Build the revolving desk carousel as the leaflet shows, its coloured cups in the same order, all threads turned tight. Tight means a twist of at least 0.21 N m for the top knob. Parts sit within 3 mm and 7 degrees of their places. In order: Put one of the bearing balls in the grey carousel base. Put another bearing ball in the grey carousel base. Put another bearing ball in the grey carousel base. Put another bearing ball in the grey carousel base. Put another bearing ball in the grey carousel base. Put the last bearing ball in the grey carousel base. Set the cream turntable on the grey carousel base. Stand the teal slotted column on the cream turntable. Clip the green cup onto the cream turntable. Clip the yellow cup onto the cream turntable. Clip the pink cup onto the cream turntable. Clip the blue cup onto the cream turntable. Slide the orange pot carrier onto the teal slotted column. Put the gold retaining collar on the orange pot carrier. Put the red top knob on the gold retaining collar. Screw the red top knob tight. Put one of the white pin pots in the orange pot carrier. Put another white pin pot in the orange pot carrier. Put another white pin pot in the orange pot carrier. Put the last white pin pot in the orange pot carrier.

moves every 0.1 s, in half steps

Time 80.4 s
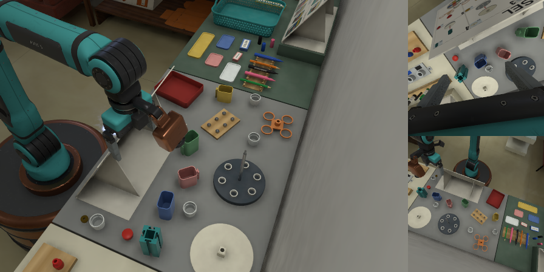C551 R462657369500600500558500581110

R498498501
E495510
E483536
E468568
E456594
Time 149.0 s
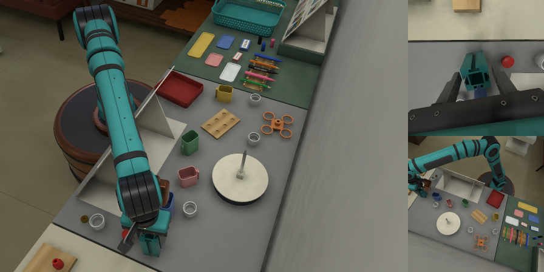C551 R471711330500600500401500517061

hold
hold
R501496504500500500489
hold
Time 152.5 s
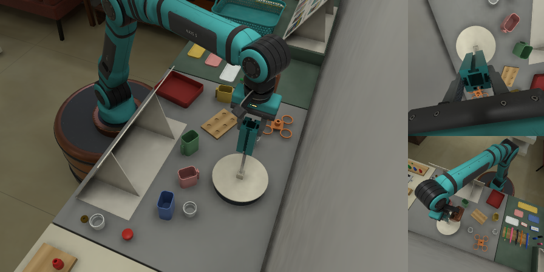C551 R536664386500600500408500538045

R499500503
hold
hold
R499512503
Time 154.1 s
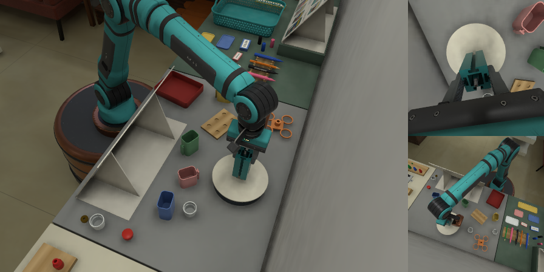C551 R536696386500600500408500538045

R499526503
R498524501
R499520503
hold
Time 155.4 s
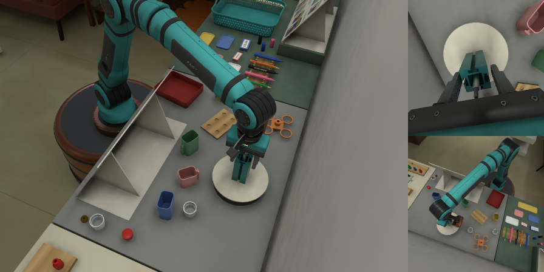C551 R536701386500600500408500538057

R499482503
R499456503
R498434512499498498500
R496428526501494497500
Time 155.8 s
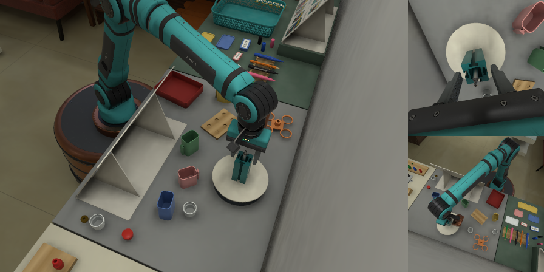C551 R536694386500600500407500538057

R482444551
R457464576501502497500
R425486594499514498500
R392504598500530500500
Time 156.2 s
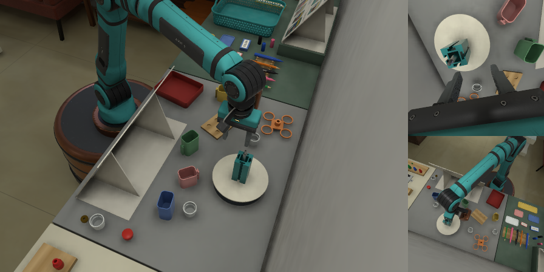C551 R530689397502600500408502539057

R373520595501542502500
R364534587501550502500
R371544577501550502500
R384552568499544503500
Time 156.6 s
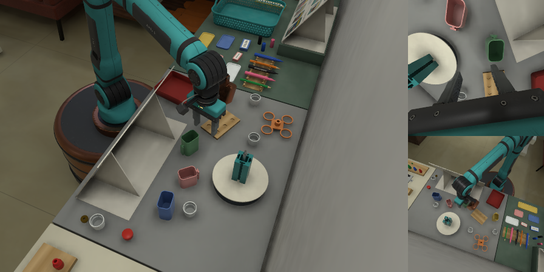C551 R504695414501600500424501565057

R413556551500534503500
R446554533500520503500
R475542514501510501500
R493524504
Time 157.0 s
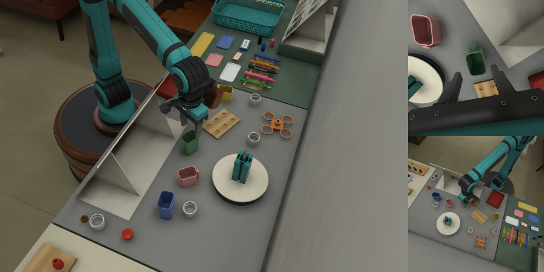C551 R495705419500600500433500574057

R497508503
hold
hold
hold
R499508501
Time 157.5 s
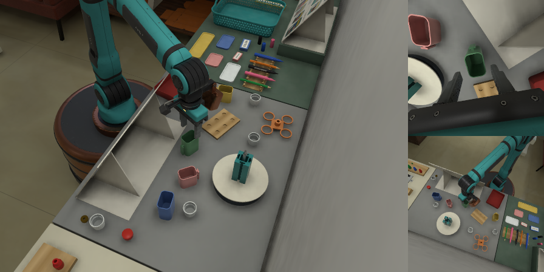C551 R495705419500600500433500574057

R499520501
R499536501
R499542501
R499542501
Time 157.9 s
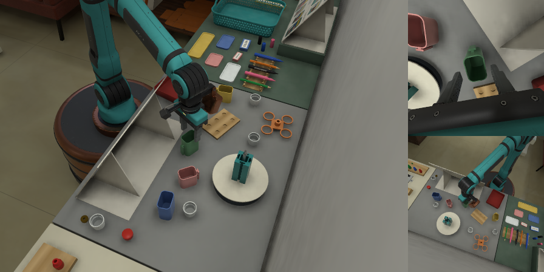C551 R495710419500600500433500574057

R499536501
R500528503
R500520503
hold
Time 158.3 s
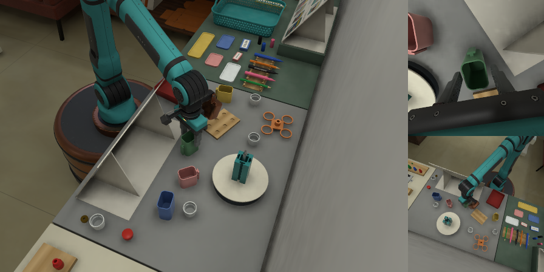C551 R495716419500600500433500574057

R499502501
hold
R499498501500500500489
hold
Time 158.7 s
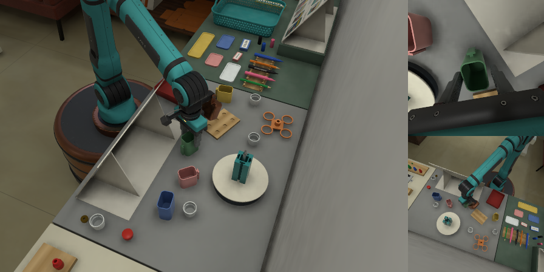C551 R495717419500600500433500574046

hold
hold
R499498501500500500460
R499498501500500500460
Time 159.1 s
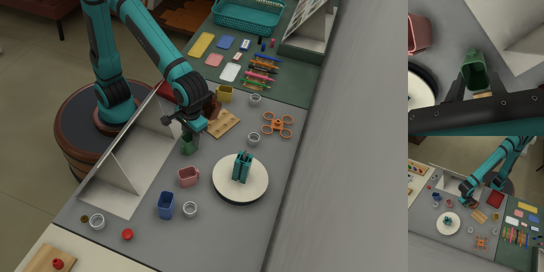C551 R495717419500600500433500574040

R499498501500500500490
R499498501500500500490
R499498501500500500490
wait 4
R503470500
R510440498500498500500
R533408487499492499500
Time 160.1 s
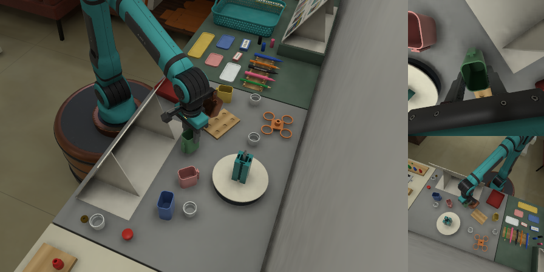C551 R496711419500600500432500573040

R560394476499482499500
R589392463500476500500
R604394457500470500500
R615400453500468500500
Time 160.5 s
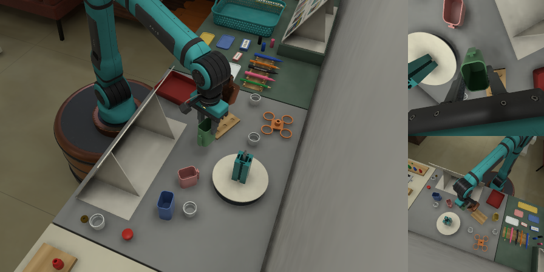C551 R511693412500600500422500563040

R619406451502466499500
R623416450502466499500
R620430449500466500500
R603452453499472498500
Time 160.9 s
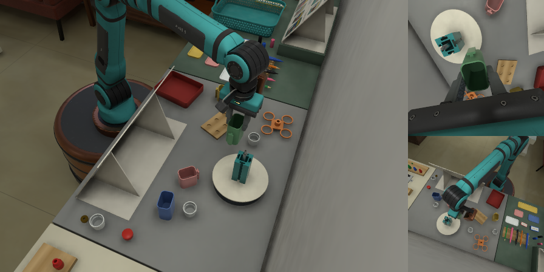C551 R532679403500600501411499546040

R579476461497478499500
R548506474497486499500
R525524487
R509524496
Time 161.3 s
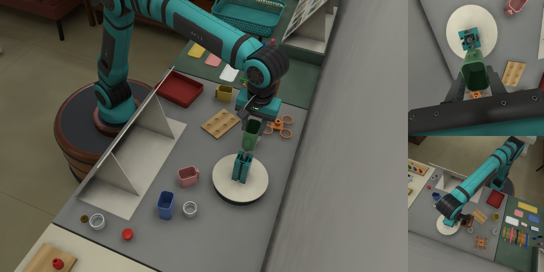C551 R541680399500600500408500538040

hold
hold
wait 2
R499502503
R499504503
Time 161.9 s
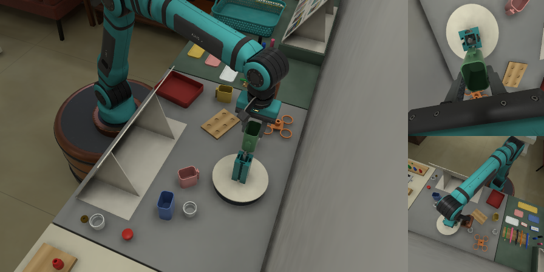C551 R541681399500600500408500538040

R499508503500498500500
R499508503
R499510503
R499510503
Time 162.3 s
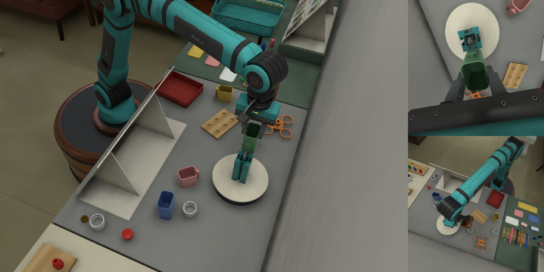C551 R541683399500600500407500537040

hold
hold
hold
R498512501
R500528500
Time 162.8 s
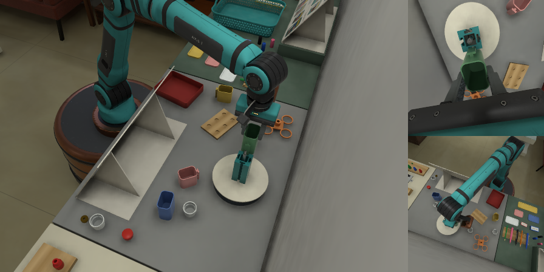C551 R541684399500600500407500537040

R500550500
R501560502
R499568503
R499570503
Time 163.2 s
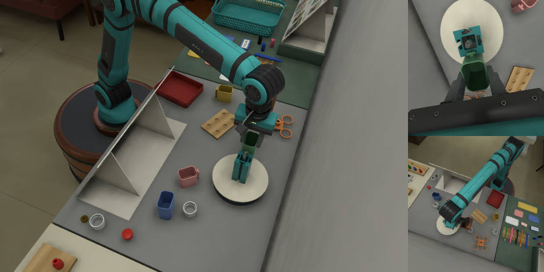C551 R541695399500600500407500537040

R498564501
R498554501
R496540502
R499526503
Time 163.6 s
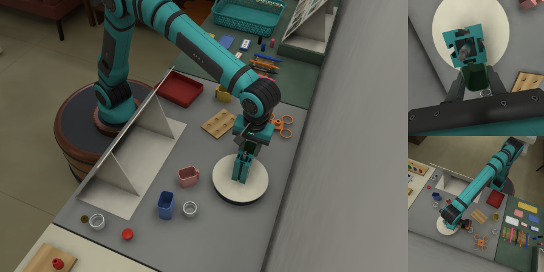C551 R541705398500600500407500537040

R499512503
hold
hold
R498498501500500500512
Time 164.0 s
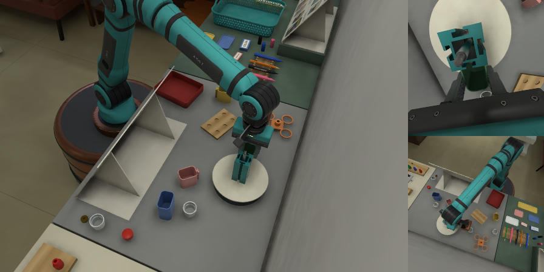C551 R541707399500600500407500537040

hold
hold
hold
R499492503
R499468503
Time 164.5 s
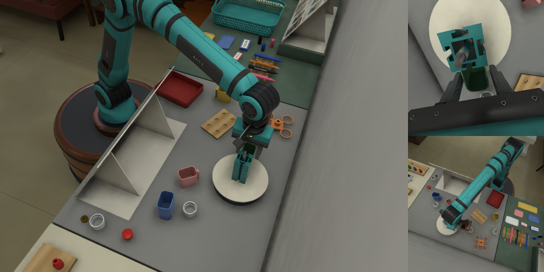C551 R541707398500600500407500537052

R500442504500502500500
R497424519500508500500
R493428542500520500505
R487444582500538500500
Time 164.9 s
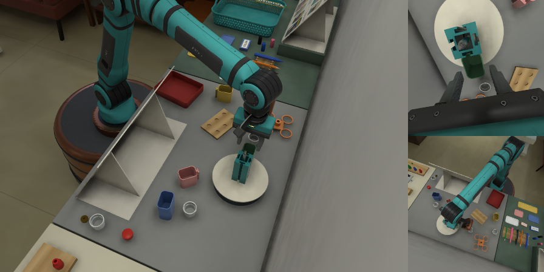C551 R541697401500600500409500542055

R481464617500556500500
R477484644500568500500
R475498658500574500500
R475508664502578499500
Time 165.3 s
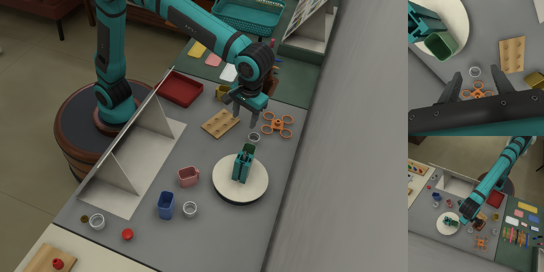C551 R537693423500600499431500572057

R474514663501580499500
R474518664501580498500
R474522662500578500500
R473526662502578501500
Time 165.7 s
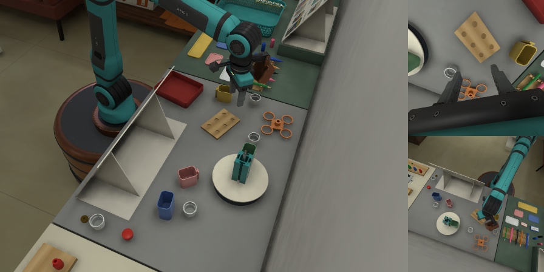C551 R533696452500600499472501596057

R473530659502576501500
R477538642502568498500
R481544619502556498500
R487550577502538498500
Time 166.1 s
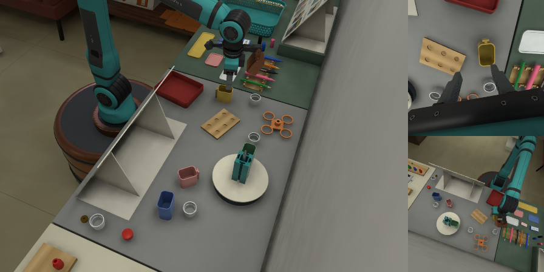C551 R529703477500600499514501599057

R492550542502520500500
R497536515
hold
hold
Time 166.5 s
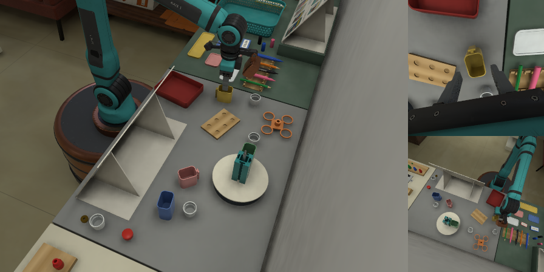C551 R528710483500600500523500597057

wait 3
R498498499
hold
hold
R498498499
hold
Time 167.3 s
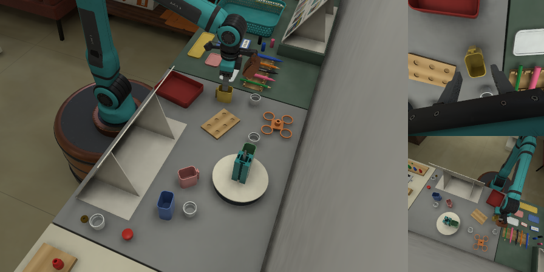C551 R528710483500600500523500597057

hold
hold
R498508500
R498520500
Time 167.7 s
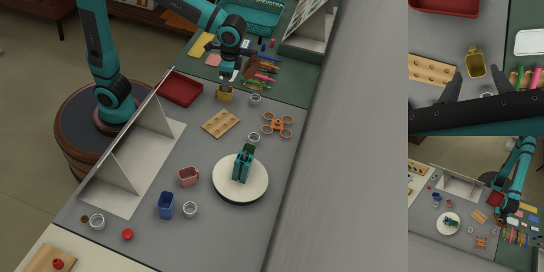C551 R528711482500600500523500597057

R498536500
R498544500
R498544500
R500538500
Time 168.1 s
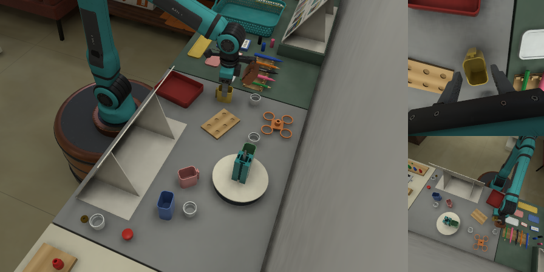C551 R528718482500600500523500597057

R498528500
R498518500
R498508500
hold
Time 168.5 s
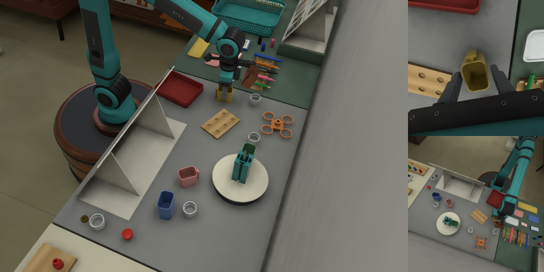C551 R528722482500600500523500597057

hold
R498498500500500500489
hold
hold
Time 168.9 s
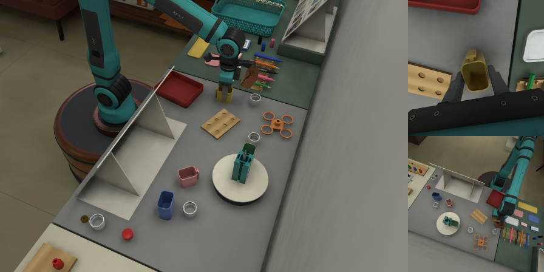C551 R528722482500600500523500597046

hold
R498496500500500500460
R498496500500500500460
R498498500500500500490
R498498500500500500490
R498498500500500500490
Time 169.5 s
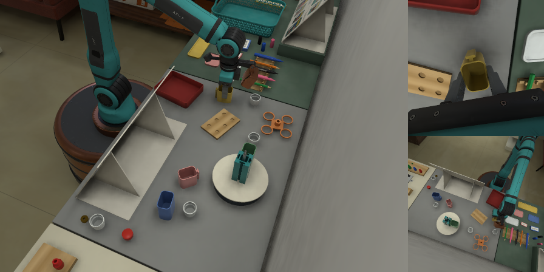C551 R528722482500600500523500597040

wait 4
R497472497500504498500
R498446490500510498500
R495424472500530498500
R496424452500550500500
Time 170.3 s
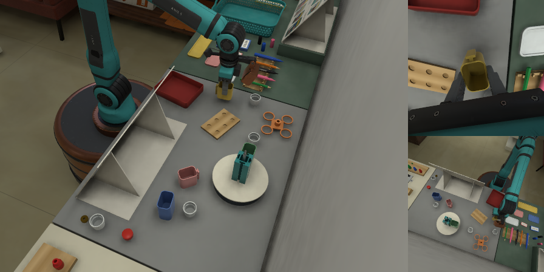C551 R528715481501600500529500596040

R496432430501572502500
R495440418501584502500
R493448411498592501500
R491452410498594501500
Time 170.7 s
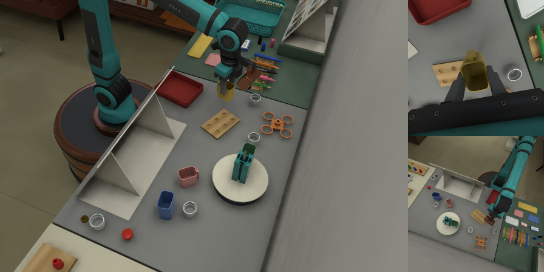C551 R527704468500600501570499572040

R493456409499594501500
R492460411500594500500
R493464409497594501500
R492466409497594501500
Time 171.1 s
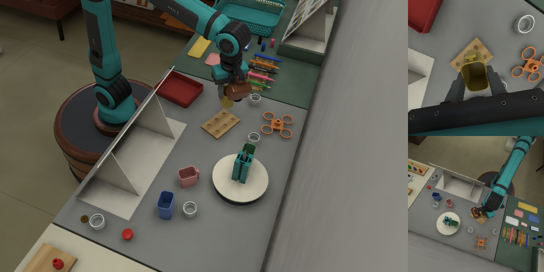C551 R526697452500600501598500522040

R493466410498594502500
R492466411500594500500
R494466410500592500500
R492466410500592500500
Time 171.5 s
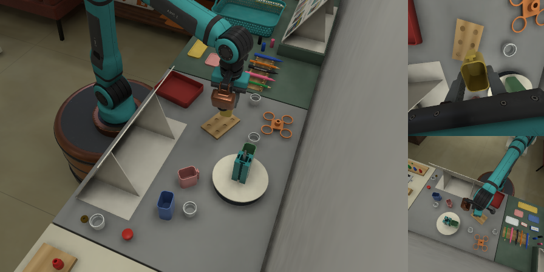C551 R525691436500600500594500465040

R492468411498592501500
R492468411498594501500
R494468412498594501500
R493468411500594500500
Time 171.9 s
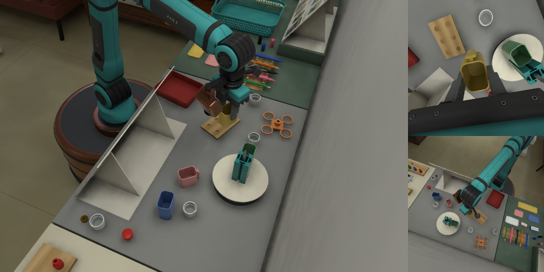C551 R524686420500600500560500420040

R494472411500594500500
R491474411500594500500
R494478412500592500500
R495482415500590500500
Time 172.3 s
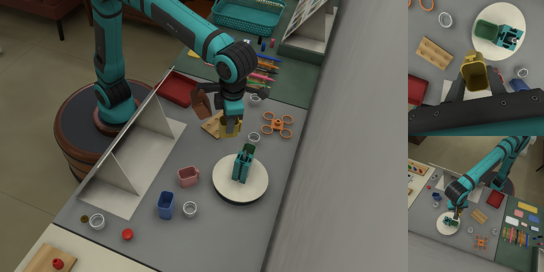C551 R523681404500600500507500400040

R497492426500578500500
R498504438500564500500
R498522460498542500500
R498532480498524501500
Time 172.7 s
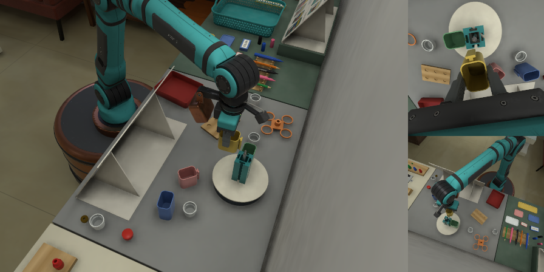C551 R523682392500600500465500406040

R500528496
hold
hold
hold
hold
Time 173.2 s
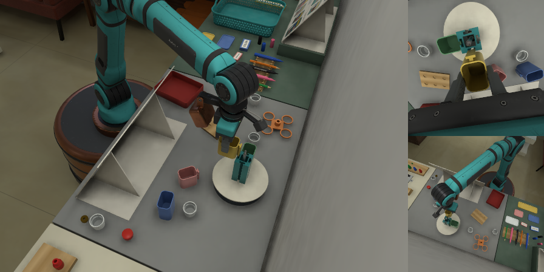C551 R523686391500600500462500408040

hold
hold
R500496504
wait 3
R499498503
R499502503500502500500
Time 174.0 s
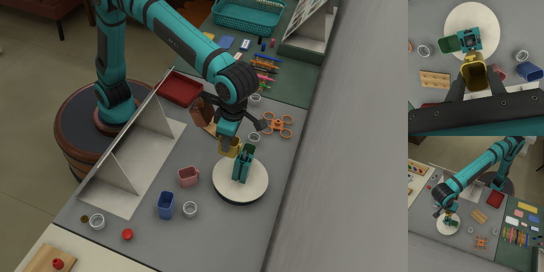C551 R523686391500600500462500408040

R497504503
R497508503
R499508503499502498500
R499510503
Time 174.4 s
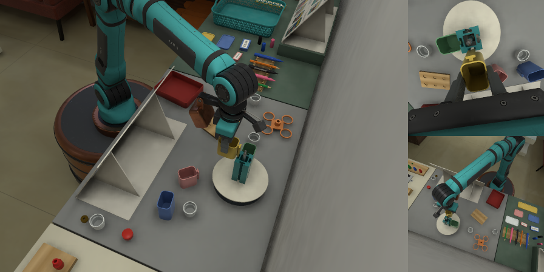C551 R523687391500600500461500408040

R501510502
R499508503
hold
hold
